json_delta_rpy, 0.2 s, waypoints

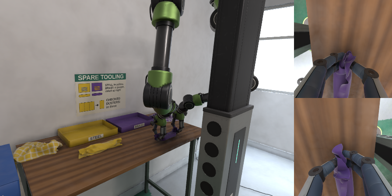R 275 -154 877, 2 0 -100, -100 0 -2, 0, tips 0 -7 145, 12 6 147, -12 8 146. L 273 28 876, 2 0 -100, 100 0 2, 0, tips 0 9 145, 12 -3 147, -12 -5 147. Base. Camera -430 777 1344, 73 -66 -21, -66 -75 4

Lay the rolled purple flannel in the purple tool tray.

{"right": {"position": {"x": 0.0, "y": 0.0, "z": 10.0}, "rotation": {"roll": 0.0, "pitch": -0.5, "yaw": 0.0}, "thumb": {"thumb_x": 0.0, "thumb_y": 24.8, "thumb_z": -14.4}, "index": {"index_x": 0.0, "index_y": -20.7, "index_z": -10.7}, "middle": {"middle_x": 0.0, "middle_y": -17.3, "middle_z": -8.3}}, "left": {"position": {"x": 0.0, "y": 0.0, "z": 10.0}, "rotation": {"roll": -0.1, "pitch": -0.3, "yaw": 0.0}, "thumb": {"thumb_x": 0.0, "thumb_y": -25.2, "thumb_z": -14.9}, "index": {"index_x": 0.0, "index_y": 21.7, "index_z": -11.8}, "middle": {"middle_x": 0.0, "middle_y": 19.7, "middle_z": -10.7}}, "base": {"forward": -0.3, "left": 0.0, "turn_left": 0.0}}
